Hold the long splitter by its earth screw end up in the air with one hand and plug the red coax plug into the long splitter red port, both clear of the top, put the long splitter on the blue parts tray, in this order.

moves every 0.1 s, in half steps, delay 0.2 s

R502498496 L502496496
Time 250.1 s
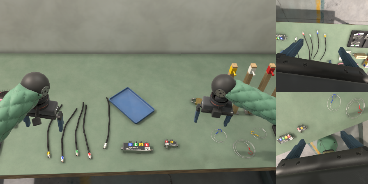C547 R595771462500600500599500489110e703735400 L435752434500600500401500511110e378720323

hold
L499498497500498500500
R503496499 L497500497501496498500
L495502496500492496500
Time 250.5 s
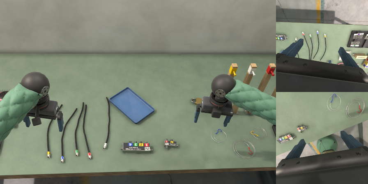C547 R595771462500600500599500489110e703735400 L435752434500600500401500510110e378720323

L493504497500490496500e501498503
L490504498500488494500e503492499
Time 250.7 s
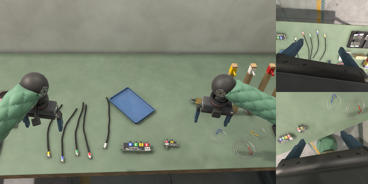C547 R595771462500600500599500489110e703735400 L434753434502600500400502508110e377722323

L490506498499484491500e500500500
L488508497499480491500e499506502
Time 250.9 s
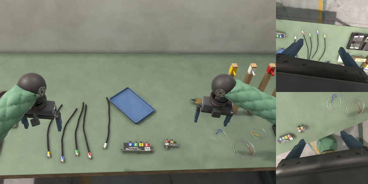C547 R595771462500600500599500489110e703735400 L433754434505600500400505502110e377723322

L486512498498480490500e497512501
L483514499496478488500e496516500
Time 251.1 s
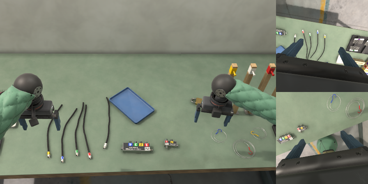C547 R595771462500600500599500489110e703735399 L432755434508600500400508496110e376725321

L483516499496476488500e496516500
L485518500496472488500e494520498
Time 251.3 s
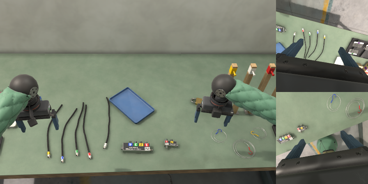C547 R595771463500600500599500489110e703735400 L429757435514599499402513485110e376728320

L486520503495472485500e494526500
L486520503494470484500e494530504
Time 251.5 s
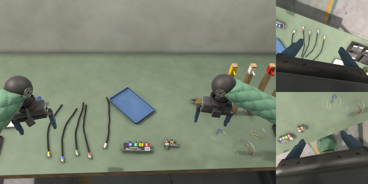C547 R595771462500600500599500489110e703735400 L428759435517598499404517477110e375730319

L487522505494470484500e494534508
L491526507492470484500e494540510
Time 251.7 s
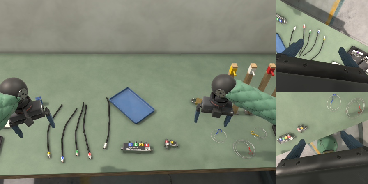C547 R595771462500600500599500489110e703735399 L426762436524597499408522466110e374733318

L492528510490468483500e493548512
L495526511490468483500e493554517
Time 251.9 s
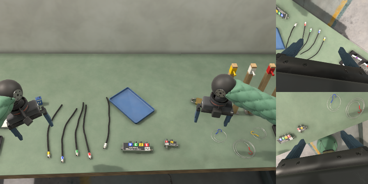C547 R595771462500600500599500489110e703735399 L425765437530595500415527455110e374736317

L497526512490470483500e494558524
L500526515488470482500e494560524
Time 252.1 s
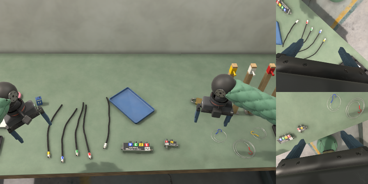C547 R595771463500600500599500489110e703735399 L424768439537593500423530444110e373739317

L504526517486470481500e495562526
L505526519485470483500e498560532
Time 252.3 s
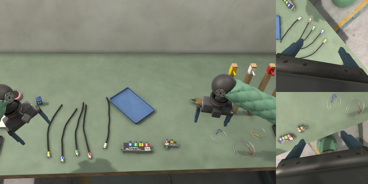C547 R595771462500600500599500489110e703735399 L423772441545589500435533431110e372743318

L508526523485472483500e499558534
L510524524485472483500e499554534
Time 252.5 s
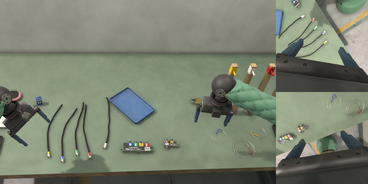C547 R595771462500600500599500489110e703735399 L424775443549587501443533425110e372747320

L514520523485474485500
L516518524482476486500
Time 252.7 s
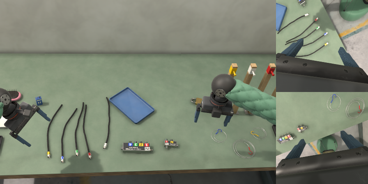C547 R595771463500600500599500489110e703735399 L424778446555584501454532417110e372751322

L516520524482476486500
L518518525484478487500
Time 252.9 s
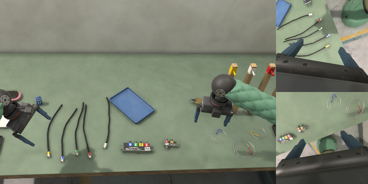C547 R595771462500600500599500489110e703735399 L426780449559581501463528411110e372755325

L518514525484480487500
Re489504506 L518512525483480489500e508532538
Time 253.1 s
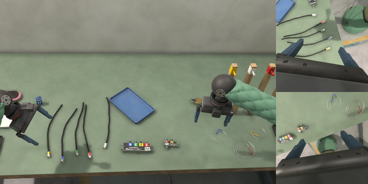C547 R595771463500600500599500489110e703735399 L428783452563577501473524407110e373758327

L519510523485482489500
L520508526483480489500
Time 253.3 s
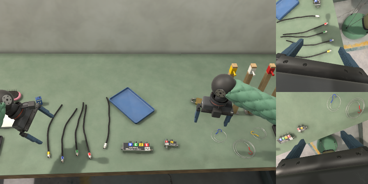C547 R595771463500600500599500489110e703734399 L429785455566575501479519404110e373760330

L521510526482482490500
R501498498 L517508520485486494500e507518535
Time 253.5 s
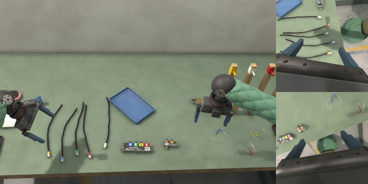C547 R595771462500600500599500489110e703734399 L432786458570571501489512401110e374762333

L515504517490488494500e507512531
L514500513492490494500e506512526
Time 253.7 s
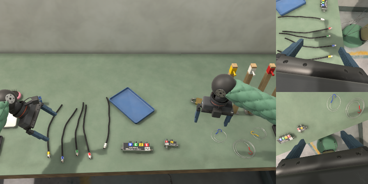C547 R595771463500600500599500489110e703734399 L433787460571570501493508401110e374763335

L513500510493492497500e506512526
L510498508493494497500
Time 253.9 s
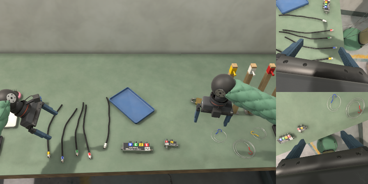C547 R595771462500600500599500489110e703734399 L435788462573568501498504400110e375764337

L508498508494494498500
L505500504496496498500
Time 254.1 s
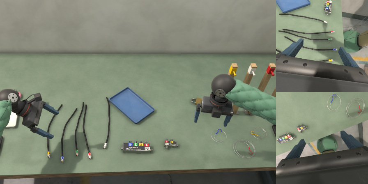C547 R595771462500600500599500489110e703734399 L435788463574567501499502400110e375764338

hold
hold
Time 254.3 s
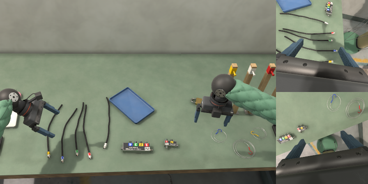C547 R595771462500600500599500489110e703734399 L436788464574567501501500400110e375764339

L503496497
hold
hold
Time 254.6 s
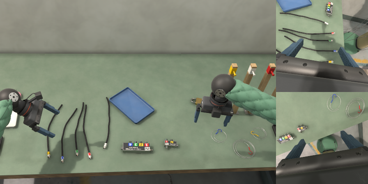C547 R595771462500600500599500489110e703734399 L436788464574567501501500400110e375764339

L501496498
hold
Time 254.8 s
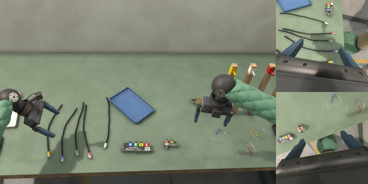C547 R595771462500600500599500489110e703734399 L436788464574567501501500400110e375765339

L502494496
L502492496
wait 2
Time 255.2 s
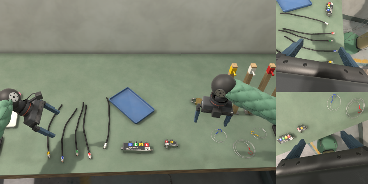C547 R595771462500600500599500489110e703734399 L436788464574567501501500400110e375764339

hold
R480502496500498500497
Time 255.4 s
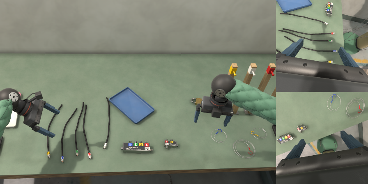C547 R595771462500600500599500489110e703734399 L436788464574567501501500400110e375764339

R456510492500496500489
R427518489500494500500
